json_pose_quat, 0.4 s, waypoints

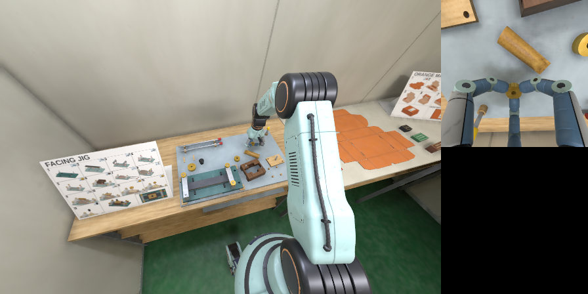R 536 -127 43, 1 0 -100, 54 84 0, 19, tips 0 -19 131, 15 8 132, -15 8 132. Base. Camera 45 192 734, 59 -15 -79, -24 -97 0
{"arm": {"position": [0.536, -0.127, 0.043], "rotation": [0.004, 0.283, 0.959, -0.001], "gripper": 0.019, "thumb": [0.000, -0.019, 0.131], "index": [0.015, 0.008, 0.132], "middle": [-0.015, 0.008, 0.132]}, "base": [0.000, 0.000, 0.000]}

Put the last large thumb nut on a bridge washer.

{"arm": {"position": [0.493, -0.046, 0.076], "rotation": [0.002, 0.018, 1.000, 0.000], "gripper": 0.004, "thumb": [0.000, -0.014, 0.129], "index": [0.009, 0.004, 0.128], "middle": [-0.009, 0.004, 0.128]}}
